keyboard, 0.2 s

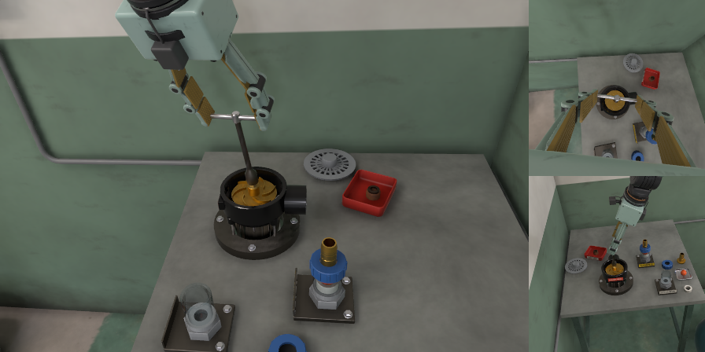R -74 349 624, 22 91 36, 93 -8 -36, 95. Camera 1426, -4 61 79, 100 6 0

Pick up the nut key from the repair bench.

> d6 f1 w1 k1 j2 x9
